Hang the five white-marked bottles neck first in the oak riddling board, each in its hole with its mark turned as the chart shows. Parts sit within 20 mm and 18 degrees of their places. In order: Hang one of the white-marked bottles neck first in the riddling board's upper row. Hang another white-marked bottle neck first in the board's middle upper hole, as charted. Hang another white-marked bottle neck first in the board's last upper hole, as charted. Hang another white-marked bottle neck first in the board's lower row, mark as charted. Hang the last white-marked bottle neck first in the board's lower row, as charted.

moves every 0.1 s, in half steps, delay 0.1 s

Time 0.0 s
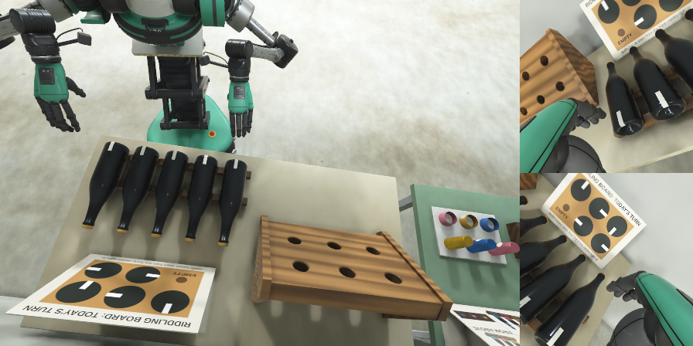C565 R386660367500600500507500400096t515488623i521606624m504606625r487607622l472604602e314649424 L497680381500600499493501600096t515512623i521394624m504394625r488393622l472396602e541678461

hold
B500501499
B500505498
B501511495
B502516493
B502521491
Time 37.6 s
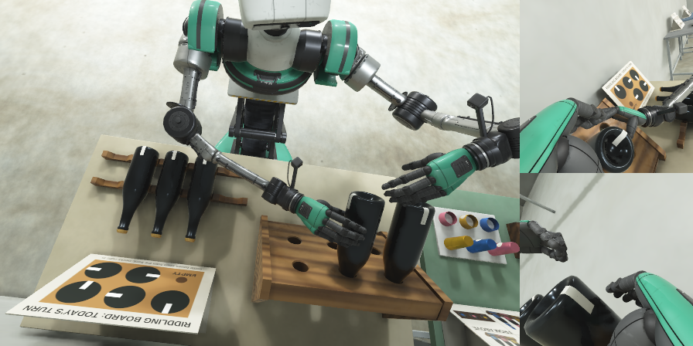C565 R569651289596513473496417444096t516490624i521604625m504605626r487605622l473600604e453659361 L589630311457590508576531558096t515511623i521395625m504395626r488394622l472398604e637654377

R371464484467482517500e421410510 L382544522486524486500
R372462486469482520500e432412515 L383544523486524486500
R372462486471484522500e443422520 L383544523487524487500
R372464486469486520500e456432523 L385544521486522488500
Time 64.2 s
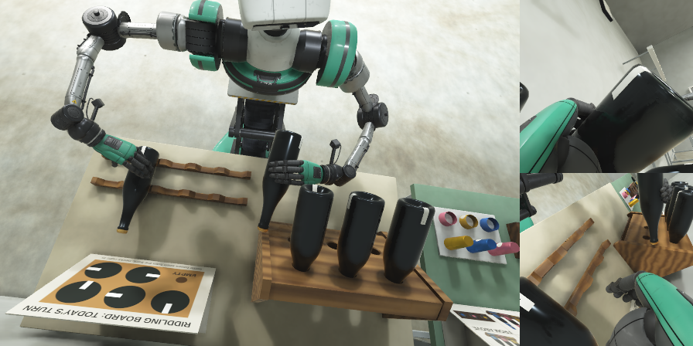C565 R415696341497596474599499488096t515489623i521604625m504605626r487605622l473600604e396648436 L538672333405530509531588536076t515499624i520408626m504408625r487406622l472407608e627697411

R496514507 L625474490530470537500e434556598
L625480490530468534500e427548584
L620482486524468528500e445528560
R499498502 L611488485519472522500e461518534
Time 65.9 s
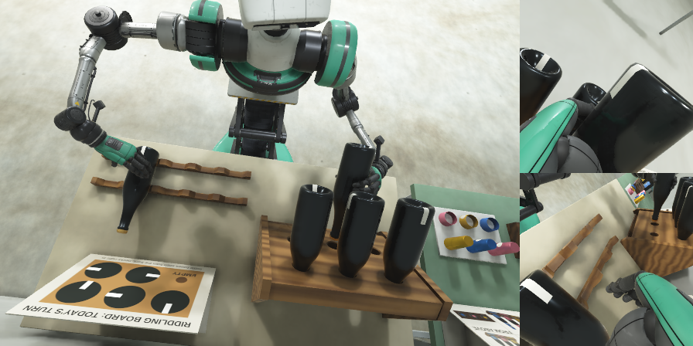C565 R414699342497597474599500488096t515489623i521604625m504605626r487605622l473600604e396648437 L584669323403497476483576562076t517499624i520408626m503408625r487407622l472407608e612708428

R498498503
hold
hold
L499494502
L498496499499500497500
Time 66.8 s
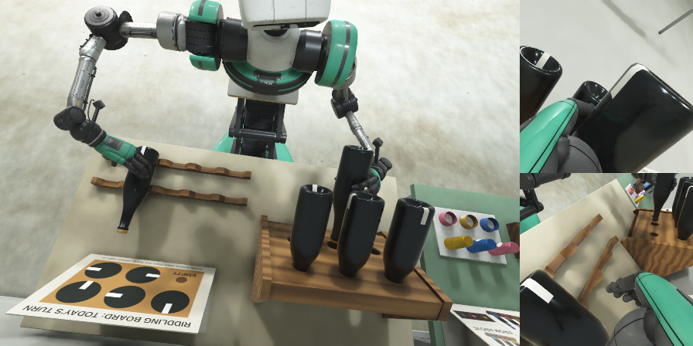C565 R414699342497597474599500488096t515489623i521604625m504605626r487605622l473600604e396648437 L584671321403498475483577561076t517499624i520408626m503408625r487407622l472407608e611709426

L494514477
L495518472499500497500
L497518469
L496520466
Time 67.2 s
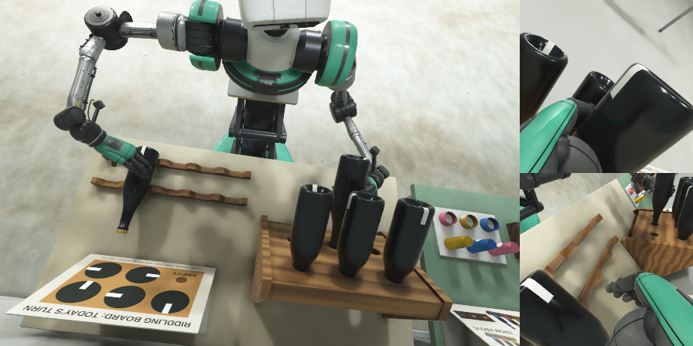C565 R414699342497597474599500488096t515489623i521604625m504605626r487605622l473600604e396648437 L583676314403498475483578560076t517499624i520408626m503408625r487407621l472407608e609710419

L495522465
L493522467e497498469
L497520469e498498470
L497516472e497498472
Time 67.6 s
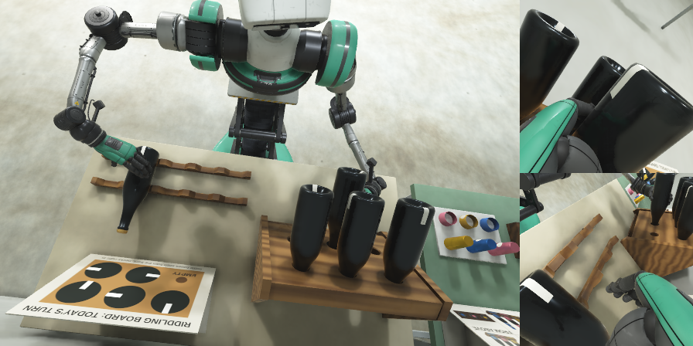C565 R414699342497597474599500488096t515489623i521604625m504605626r487605622l473600604e396648437 L582682306403498475483578560076t517499624i520408626m503408625r487407621l472407608e608710412

L496512478e497498476
L497508483t502459495l500498499e498498482
L497504491e501498488
L499498494e502498494
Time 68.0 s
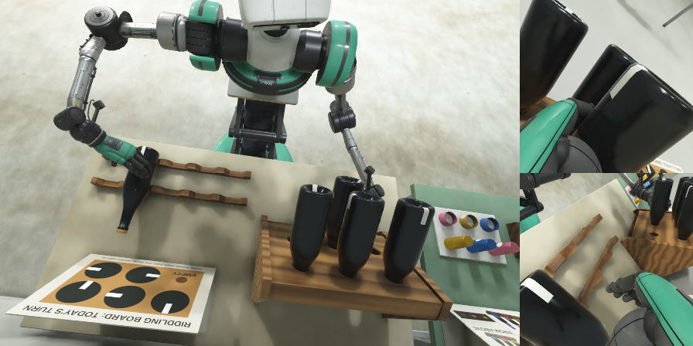C565 R414699342497597474599500488096t515489623i521604625m504605626r487605622l473600604e396648437 L581686302403498475483578560076t517499624i520408626m503408625r487406621l472407608e607710408

Le501498498
L501498498
hold
hold
L499494502
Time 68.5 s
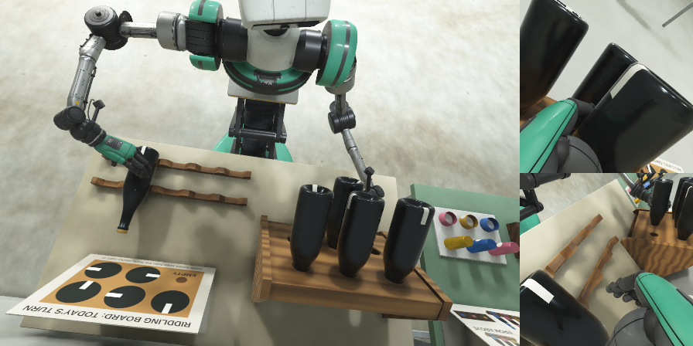C565 R414699342497597474599500488096t515489623i521604625m504605626r487605622l473600604e396648437 L581686302403498475483578560076t517499624i520408626m504408625r487406621l472407608e606710407

hold
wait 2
L499494502
hold
hold
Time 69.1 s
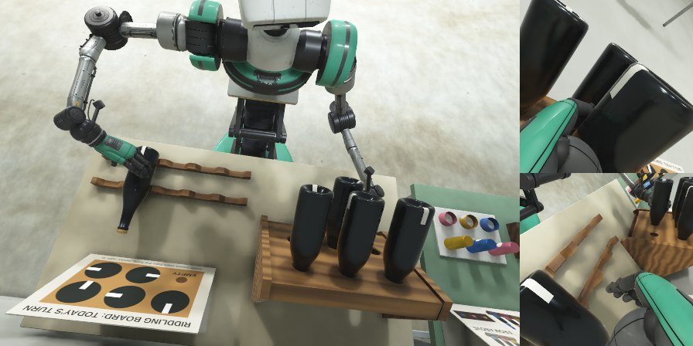C565 R414699342497597474599500488096t515489623i521604625m504605626r487605622l473600604e396648437 L581686302403498475483578560076t517499624i520408626m504408625r487406621l472407608e606710408

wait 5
R499510502 Lt502466498i501511502m501506500
R497524498 L499498502500500500500t501487501i500504501m500502500r500501500l500499500
R496542495 Lt500501500i500501500m500499500r500499500
R496556492 Lt500501500i500500499m500499500
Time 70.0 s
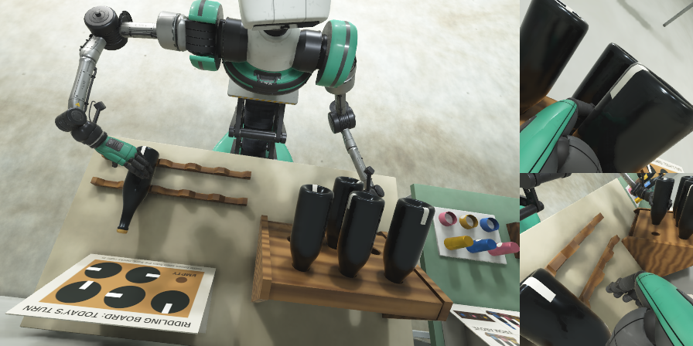C565 R414702342497597474599500488096t515489623i521604625m504605626r487605622l473600604e396647435 L581686302403498475483578560079t516500624i520406626m504408626r487406621l472406608e606710408

R496564495502498501500 Lt500501500i500499500m500498500r500498500l500498499
R495564497 Lt501500500i500498500m500497500r500497500l500497499
R498558499 Lt501504500i500495501m500495500r500495500l500495498
R500548500 Lt501508500i501493500m500490500r501492500l500492496
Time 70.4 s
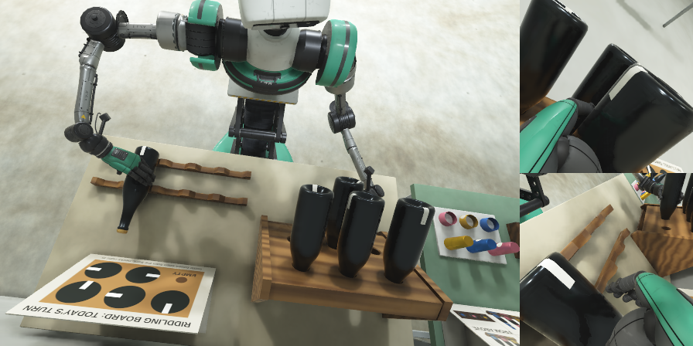C565 R413716341497597475599500489096t515489623i521604625m504605626r487605622l473600604e396645430 L581685302403498475483578560084t516503624i520404625m504405626r487403622l472404606e606710408

R499532502 Lt500510499i501493499r501493500
R501518503 Lt499507498i502494498r500495500
R499508502 Li501495498r500498500
Lt499498501i501501501m500502500r500501500l500501500
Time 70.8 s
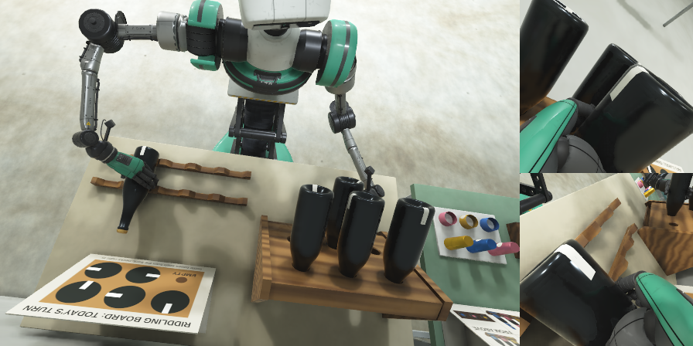C565 R413722341497597475599500489096t515489623i521605624m504605626r487605622l473600604e396645429 L581685302403498475483578560096t516514622i521393624m504396626r487395622l472397603e606710408

R497502501 Li500502501m500499500r500499500l501500500
Lr500499500l500499500
Ri500498501 Li500501501
hold
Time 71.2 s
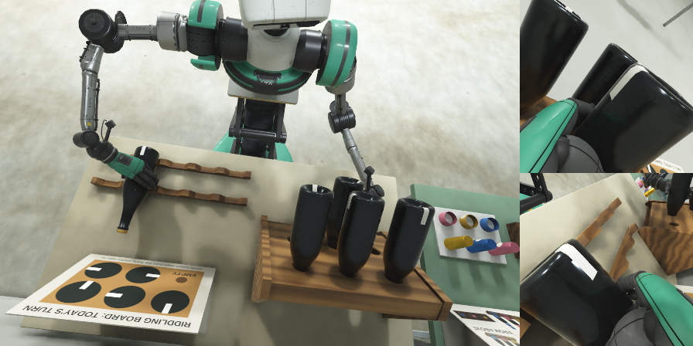C565 R413722341497597475599500489096t515489623i521606624m504605626r487605622l473600604e396645429 L581686302403498475483578560096t515511623i521393624m504395626r487394622l472397603e606710408

Li500503501
Ri500498501 L497502501
Li500502501
Ri500497501
Lt500499501i500503501
Ri501497501
R497502501t500507501i500499500m500496499r500495500l500495503
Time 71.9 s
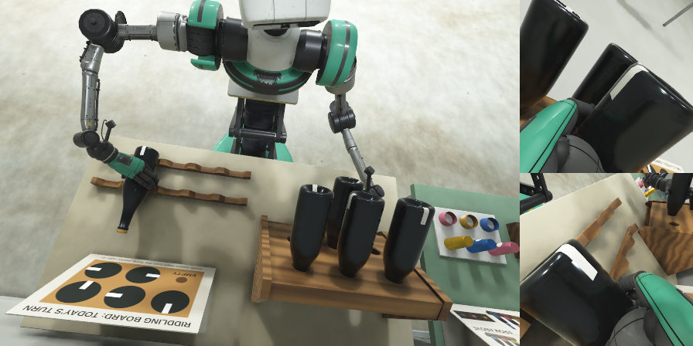C565 R414722341497597475599500489096t515489623i521605624m504605626r487605622l473600604e396645429 L581686302403498475483578560096t515512623i521395624m504395626r487394622l472398604e606710408

R497504501 L498498499i499503501
R496506499t501502501m500496500r500495500
Rt501503502i500499500m500494500r500495500l500498501 Lt501495502
R498508499r500495500 Li500504501
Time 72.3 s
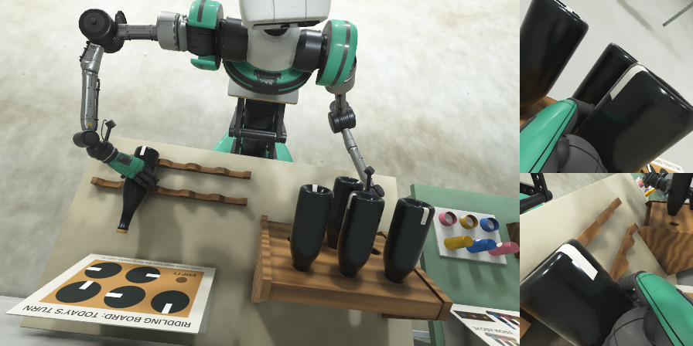C565 R413722341497597475599500489096t515489623i521606624m504600625r487600622l473595607e396645429 L581686302403499475483578560096t514514622i521394624m504395626r487394622l472398604e606710408

Rm500495500r500495500l500498501 Lt501494502
R496508499m500495500r500495500l500496502 Li500503501
Rt500501500m500495500r500495500l500496502
Ri500498500m500500501r500499500l500502499
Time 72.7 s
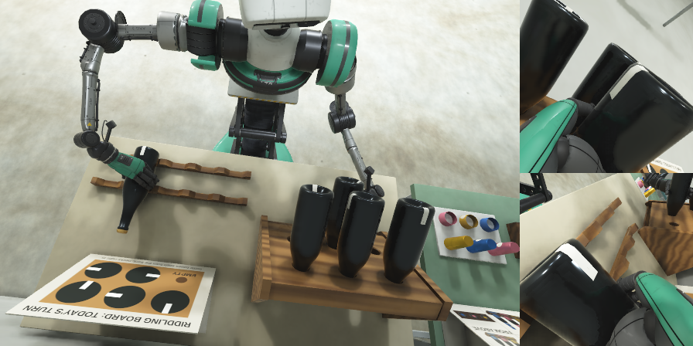C565 R414723340497597475599500489095t515489624i520605624m504594625r487594621l473592608e396645428 L581686302403498475483578560096t515509624i521397625m504395626r487394622l472398603e606710408

Rt500515503i500492502m500497500r500499500 Li500502500
Rt500530504i500485504m500493500
Rt501539502i500479504m500489499r500497500l499502499 Lt499500500i500501500
Rr500495501 Lt500501500i500498500
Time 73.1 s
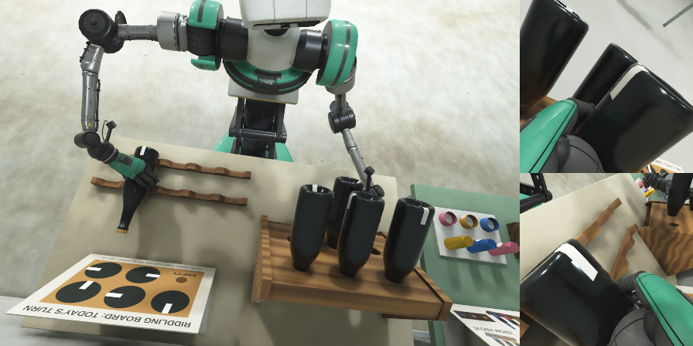C565 R414722340497597475599500489087t515495625i520602625m504593625r487594621l473593608e396645428 L581686302403498475483578560096t516509624i521398625m504395626r487394622l472398603e606710408

R497500501m500489499r500494501l499500500 L501500503t500501500
R502492501t501532501i500483503r500493501 L507498507t500501500i500499500
R509476504499500497500t500532501r501492500 L514492519
R520458506498500492500 L521480533
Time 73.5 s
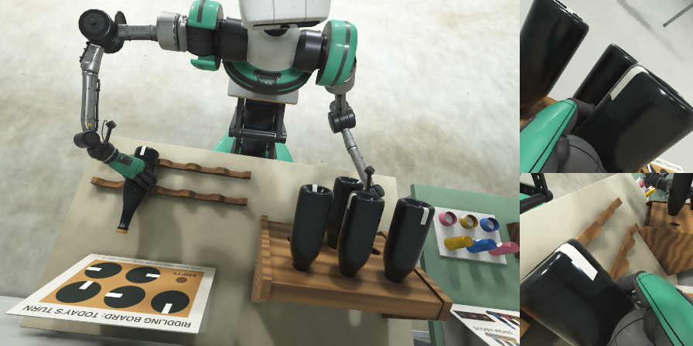C565 R414722341497597475599500489083t516498625i520599626m504593625r487593622l473592608e396645429 L582686303403499475483578560096t515510624i521394624m504395626r487394622l472398603e607710409

R537438503497500486500 L535476545497500501500
R553428504496498478500t497532501i500486502m500488499r500496500l500504499 L551480553
R568426502496496466500t496533501i500487502r500499500 L565488561497500501500
R583418502496494456500 L579492570492496497500
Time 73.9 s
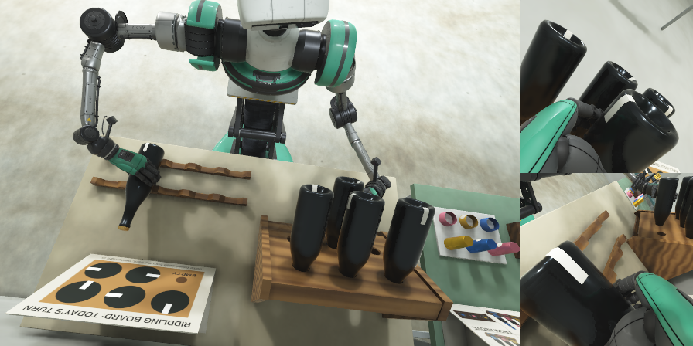C565 R423712341510596474599487490082t518497626i521596627m504593626r488592622l473593608e396646433 L590681313403499475483579559096t515510624i521396625m504395626r487394622l472398603e611709418

R594420503497496450500t495533501i499489502r500497500 L583496577489488495500e492504548
R600430502501496448500r500495500 L581494583486480493500e482506555
R604442500506496448500 L575492579487478494500
R608444497509498451500 L566492566492480494500
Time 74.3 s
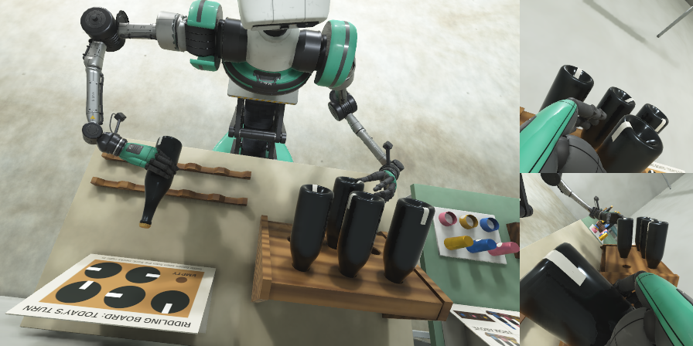C565 R444698341544586474588453493083t515497625i521597627m504593626r487593621l473595607e396645430 L608680328407501464481584551096t515510624i521396625m504395626r487394622l472398603e609710430

R610448497512500453500r501498501 L551494549495486497500
R610450497515502452500 L535496531497492501500
R613456496517504453500e505502460 L520498516499498502500
R619472495517506456500t504525497i500490499m500495499r500496500l500496502e508512452
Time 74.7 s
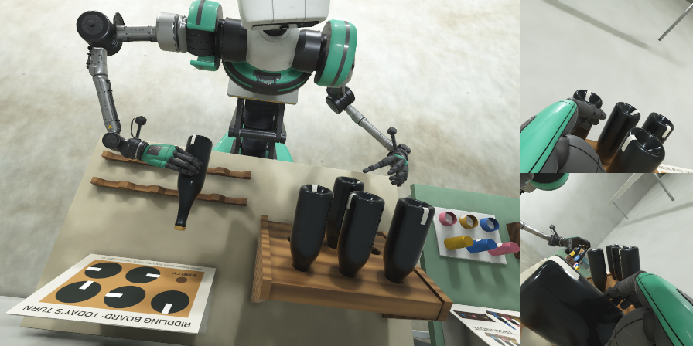C565 R468687340571567481566426488049t512520627i520586629m504583625r488591622l473595607e396644422 L617679337411501455478586547096t515510624i521396625m504395626r487394622l472398603e608709434

R617480494517508456500t504521492i500476495m500487499r499497499l500492503e510514446
R593482495515510464500t502503499i501516497m500498501r499499499l500491502e511508452
R546494500509506482500t500500501i501519498m500497501r500496500e506508477
Rt499495502i501514498m500497501r500495500l500497500e502502494
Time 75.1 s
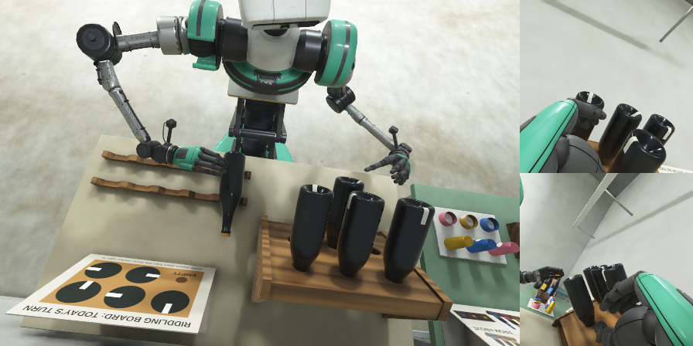C565 R491681338586547483543413476026t516539623i521584628m504575625r487588622l473586610e398646413 L618679337410501456478585547096t515510624i521396625m504395626r487394622l472398603e608709434

Rt500502500i500503498m500495500r500495500l500497500
Rt500504500i500498500m500495500r500495500l500496500
R500500500t500503500i500495500m500495500r500495500
Rt500503500i500495500m500495500r500495500l500497500
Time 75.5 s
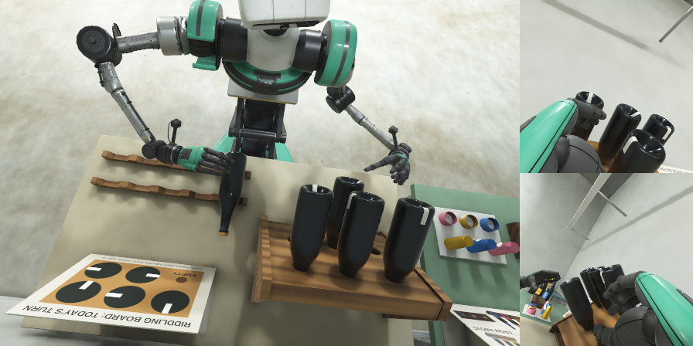C565 R491681339587547483543413476026t515539625i521590626m504570625r488581622l473581610e398646413 L618679337410501456478586547096t515510624i521396625m504395626r487394622l472398603e608709434

Rt500504500i500496500m500495500r500495500l500497500
Ri500495500m500495500r500495500l500497500
Ri500495500m500495500r500495500l500497500
Ri500495500m500495500r500495500l499497500
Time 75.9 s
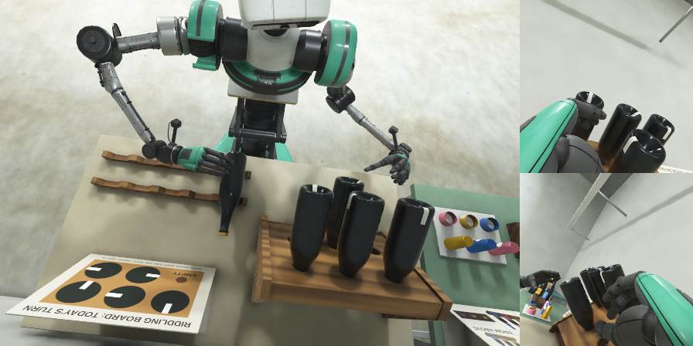C565 R491681339587547483543413476016t515543625i521583625m504564625r488575622l473578609e398646413 L618679337410501456478586547096t515510624i521396625m504395626r487394622l472398603e608709434

Ri500495500m500495500r500495500l499497500
Ri500495500m500495500r500495500l500496500
Ri500495500m500495500r500495500l500496500
Ri500495500m500495500r500495500l500496500
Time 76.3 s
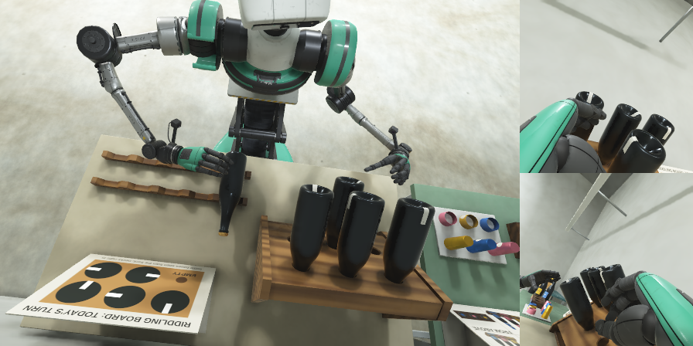C565 R491681339587547483543413476009t515543625i521577625m504557625r488569622l472574609e398646413 L618679337410501456478586547096t515510624i521396625m504395626r487394622l472398603e608709434

Rt500498500i500495500m500495500r500495500l500496500
Ri500495500m500495500r500495500l500495500
Ri500495500r500495500l500495500
Ri500495500r500495500l500494500
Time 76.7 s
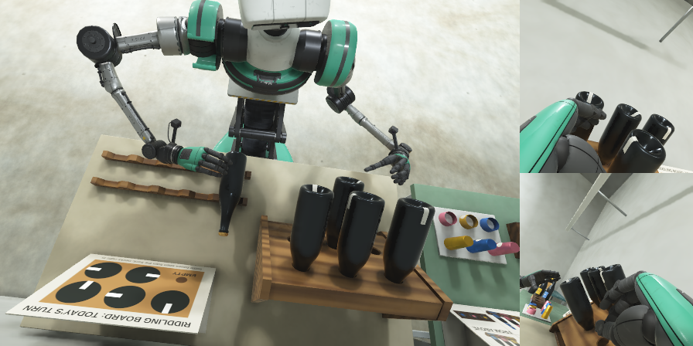C565 R491681339587547483543413476004t515542625i521571625m504551626r488562622l472568610e398646413 L618679337410501456478586547096t515510624i521396625m504395626r487394622l472398603e608709434

Ri500495500r500495500l500494500 B499497500
Ri500495500r500495500l500494500 B497492500
Ri500495500r500494500l500494500 B494484499
Ri500495500r500494500l500494500 B492477499
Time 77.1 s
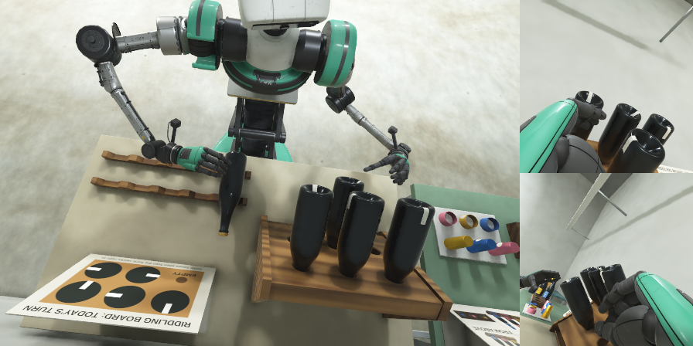C565 R489681339586547483543413476001t515541625i521564626m504550626r488556622l472561610e395646415 L616680338410501456478585547096t515510624i521396625m504395626r487394622l472398603e605709436

Ri500494500l500494500 B489471499
Ri500494500l500495500 B487465498
Ri500494500 B485460498
Ri500494500 B484456498
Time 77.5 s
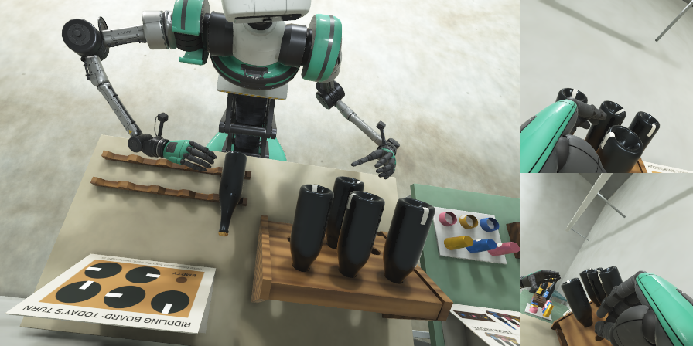C565 R475681346586547483543413475000t515541625i521557626m504550626r488551622l472554610e381646422 L603679344410501456478586547096t515510624i521396625m504395626r487394622l472398603e591709442

Ri500494500 B482453498
Rt501515494i500493497m500496498 B482450498
Rt503527488i499488493m500493496 B481449498
Rt503531485i499486492m500493495 B481449497
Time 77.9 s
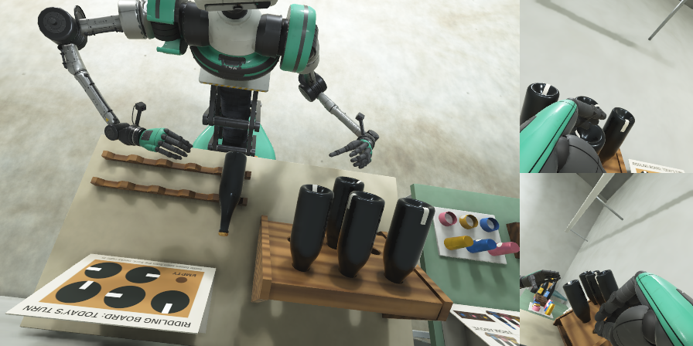C565 R455681356586547482542413475000t515544624i521552626m504549625r488551622l472553610e360646432 L582679353410501457478586547096t515510624i521396625m504395626r487394622l472398603e571709451

Rt503524489i499487494m501494497 B481450497
Rt502513494i498491497m501497499 B483452498
Rt500502498i497496498m500499500 B484455498
Rt499496500i498498499m499501500 B485459498
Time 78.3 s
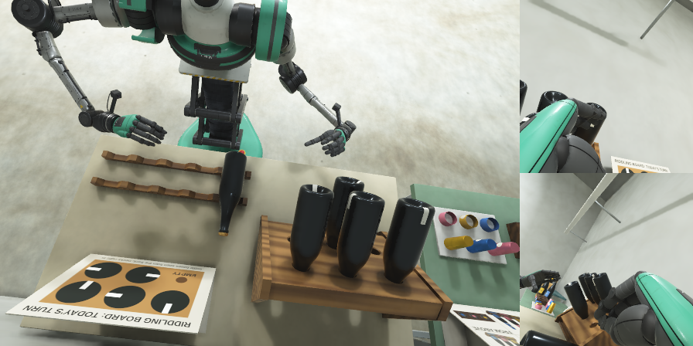C565 R434681366586547481542413475000t515549622i522556626m504549625r488551622l472553610e341646443 L561679362410501457479586547096t515510624i521396625m504395626r487394622l472398603e551709460

B487464498
Ri500498500 B489470499
Rm500501501 B491477499
B494484499
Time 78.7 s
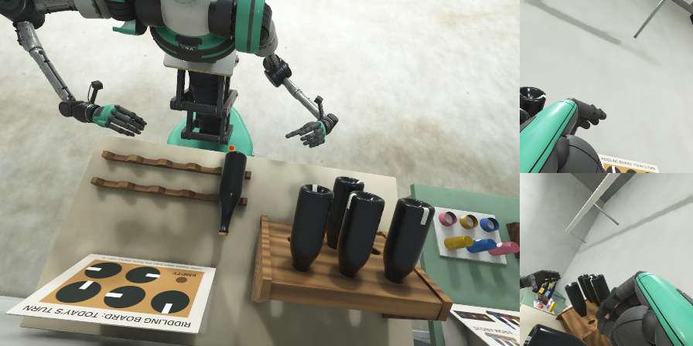C565 R419681373586547481542413475000t515546622i522556626m504549624r488551622l472553610e328646450 L546679368409501458479586547096t515510624i521396625m504395626r487394622l472398603e539709466

B497491499
hold
Ri500498499
hold
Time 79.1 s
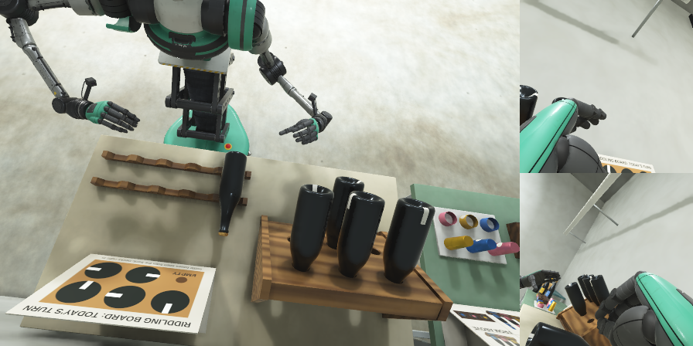C565 R416681374586547481542413475000t515546622i522555626m504549625r488551622l472553610e326646451 L543679370409501458479586547096t515510624i521396625m504395626r487394622l472398603e537709467

hold
hold
hold
hold
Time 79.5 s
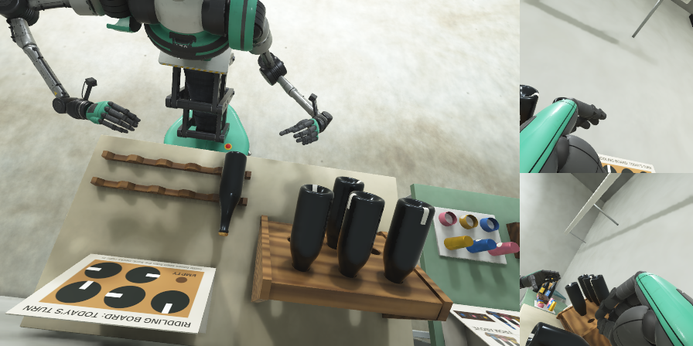C565 R416681374586547481542413475000t515546622i522555626m504549625r488551622l472553610e326646451 L543679370409501458479586547096t515510624i521396625m504395626r487394622l472398603e537709467

L495502497499500497500
L487504491498502492500
L473506482495508479500
L462506474491516467500
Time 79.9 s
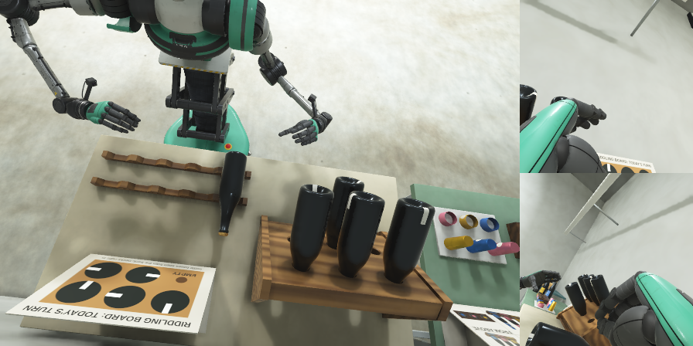C565 R417681374586547481542413475000t515546622i522555626m504549625r488551622l472553610e326646451 L542680368409505459483587547096t515510624i521396625m504395626r487394622l472398603e538709464

Ri499498499 L452504470487522458500
L451504469487524451500
L449504468487524448500e553468449
L446506466485524447500e552464448
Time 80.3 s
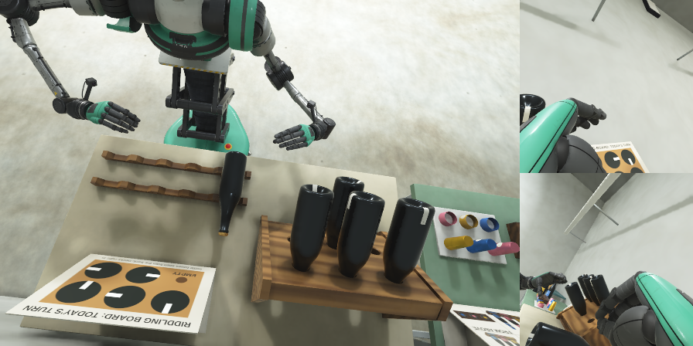C565 R417681374586547481542413475000t515546622i521555625m504549625r488551622l472553610e326646451 L531682362409531472519590538096t515510624i521396625m504395626r487394622l472398603e548704454

L445506463485524447500
L445508463485522447500
L447510464484522448500
L448512463482522447500
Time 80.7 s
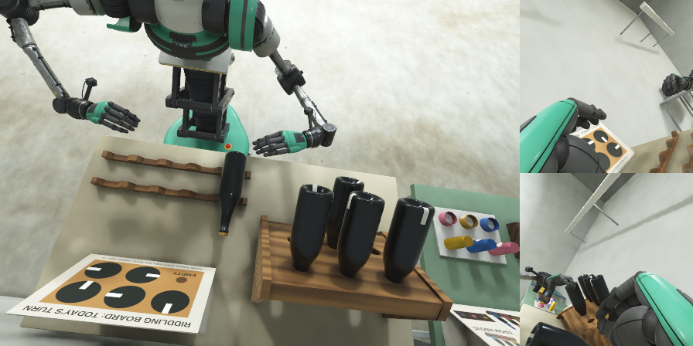C565 R417681374586547481542413475000t515546622i521555625m504549625r488551622l472553610e326646451 L521685356421558481554581524096t515510624i521396625m504395626r487394622l472398603e554698445

L450512464481520446500
L451514465480520448500
L451520465481518449500
L452524463484516448500
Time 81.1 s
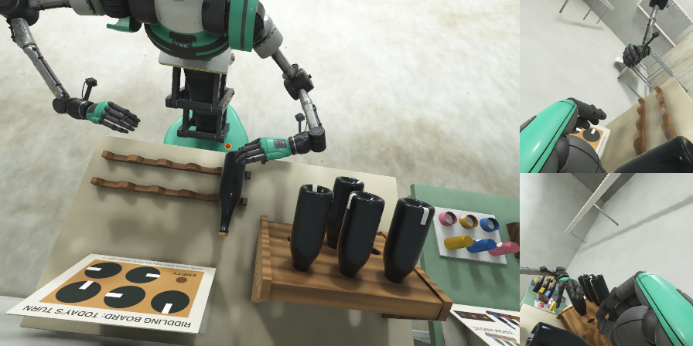C565 R417681374586547481542413475000t515546622i521555625m504549625r488551622l472553610e326646451 L510689347450585482586551500096t515510624i521396625m504395626r487394622l472398603e559688429

L455530463487512455500
L461536464490508464500
L473534475495504479500
L487524484498502492500
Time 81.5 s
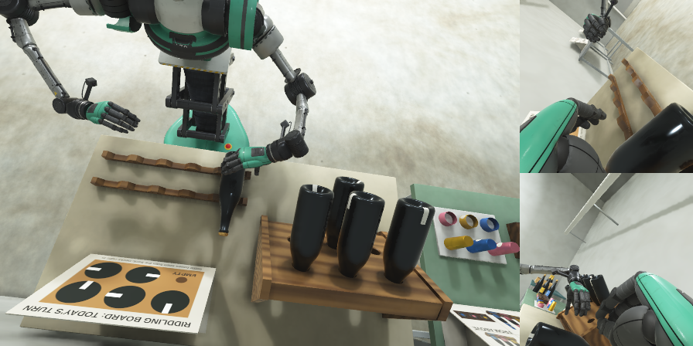C565 R417681374586547481542413475000t515546622i521555625m504549625r488551622l472553610e326646451 L502697340476595478597522489096t515510624i521396625m504395626r487394622l472398603e556684419

L494514494
hold
hold
hold
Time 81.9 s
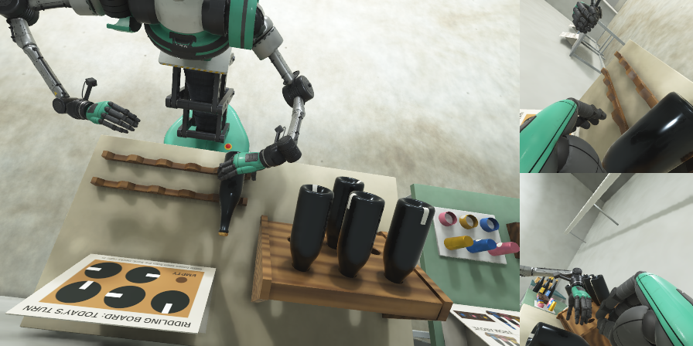C565 R417681374586547481542413475000t515546622i521555625m504549625r488551622l472553610e326646451 L501700338477595478597521489096t515510624i521396625m504395626r487394622l472398603e556685418

L496508499
L494522498
Ri500498500 L491540499
L487554501
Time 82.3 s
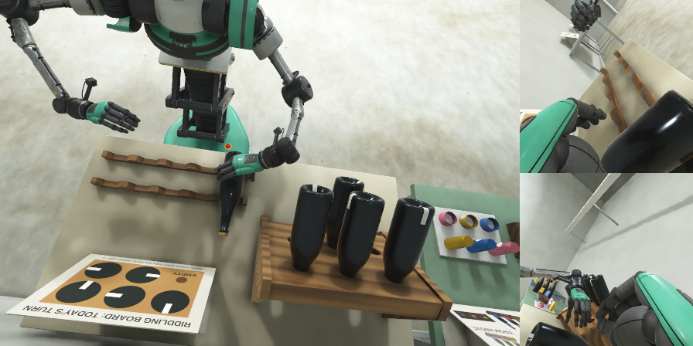C565 R417681374586547481542413475000t515546622i521556626m504549625r488551622l472553610e326646451 L500704338477595478597521489096t515510624i521396625m504395626r487394622l472398603e555686419

L484562502
L486562503
L489554502
L491544503
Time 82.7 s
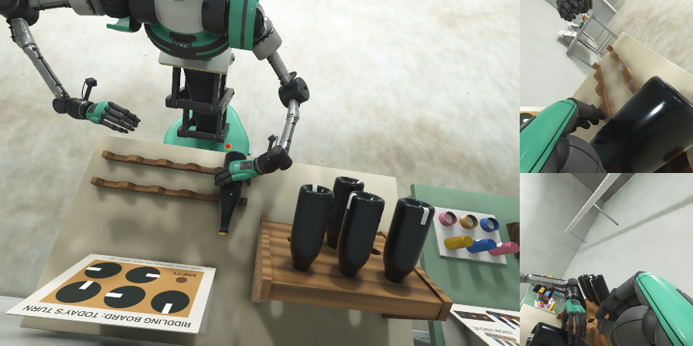C565 R417681374586547481542413475000t515546622i522555626m504549625r488551622l472553610e326646451 L497717338477595478597521489096t515510624i521396625m504395626r487394622l472398603e552691422

Ri500497499 L493530503
L496518502
L497508501
L500504500
